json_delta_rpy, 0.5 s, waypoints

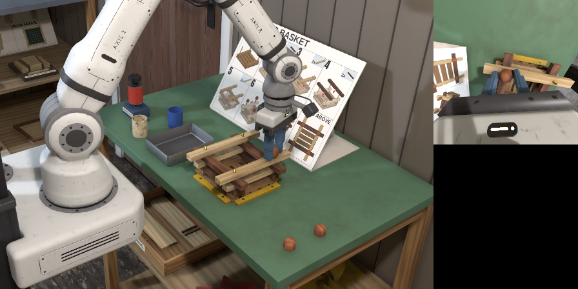R 500 -128 94, 0 0 -100, -96 -29 0, 34. Base. Camera -320 -975 828, 52 68 -53, 81 -59 3

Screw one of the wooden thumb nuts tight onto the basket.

{"arm": {"position": {"x": -0.1, "y": -0.4, "z": 0.3}, "rotation": {"roll": 0.2, "pitch": 0.1, "yaw": 69.9}}, "base": {"forward": 0.8, "left": 0.0, "turn_left": 0.0}}
